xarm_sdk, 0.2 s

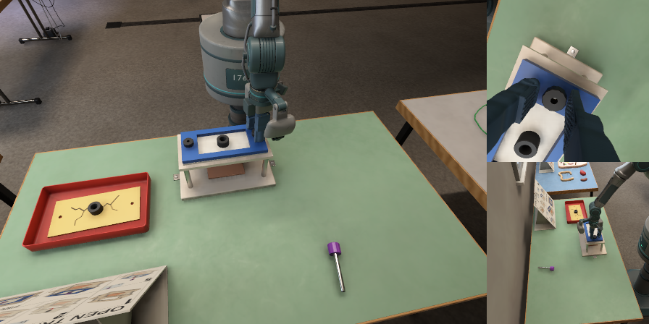R 533 14 160, 1 0 -100, 95 32 0, 38. Base. Camera 1069 -74 695, -64 5 -77, 7 100 1
arm.set_servo_cartesian([533.2, 13.9, 159.7, 179.7, 0.1, 108.7])
arm.set_gripper_position(358)
base.move(0.0, 0.0, 0.0)

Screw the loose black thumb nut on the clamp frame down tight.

arm.set_servo_cartesian([528.4, 21.4, 160.3, 179.8, 0.1, 138.7])
